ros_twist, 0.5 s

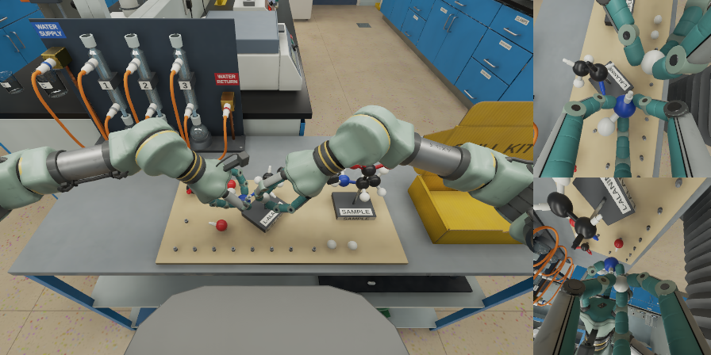R 430 1 958, 4 68 -73, -99 14 8, 17, tips 0 -18 146, 14 8 146, -13 7 146. L 458 61 912, 18 -51 -84, -80 -57 18, 25, tips 0 25 146, 17 -8 144, -17 -8 145. Base. Head 0 48. Camera 105 0 1386, 66 0 -75, 0 -100 0

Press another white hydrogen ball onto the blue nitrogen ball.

right_twist: {linear: {x: 0.008, y: -0.003, z: -0.008}, angular: {x: 0.06, y: -0.12, z: 0.08}}
right_gripper: {position: 0.002}
right_thumb: {thumb_x: 0.000, thumb_y: -0.006, thumb_z: 0.003}
right_index: {index_x: 0.010, index_y: 0.006, index_z: 0.006}
right_middle: {middle_x: -0.009, middle_y: 0.008, middle_z: 0.008}
left_twist: {linear: {x: -0.009, y: -0.032, z: -0.001}, angular: {x: 0.00, y: 0.00, z: 0.00}}
left_gripper: {position: 0.010}
left_thumb: {thumb_x: 0.000, thumb_y: 0.000, thumb_z: 0.000}
left_index: {index_x: 0.000, index_y: 0.000, index_z: 0.000}
left_middle: {middle_x: 0.000, middle_y: 0.000, middle_z: 0.000}
cmd_vel: {linear: {x: 0.000, y: 0.000}, angular: {z: 0.000}}
head: {pan: 0.00, tilt: 0.00}
